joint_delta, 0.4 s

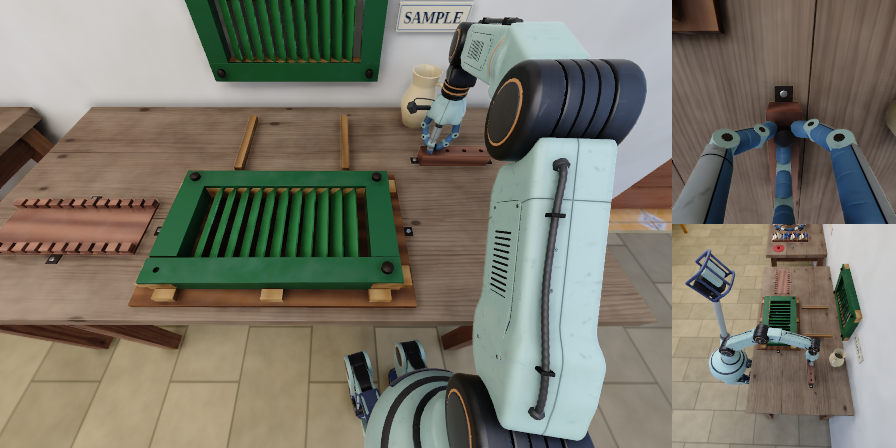R joints 19 36 61 4 73 22, 571 -192 47, 0 0 -100, 75 -66 0, 20, tips 0 -17 147, 16 9 147, -16 9 147. Torso joints 194. Base. Head -11 56. Camera 46 196 517, 55 -11 -83, -19 -98 0

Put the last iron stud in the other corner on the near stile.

R501496487500517500484t500515491i480490487m520489487 B500500500
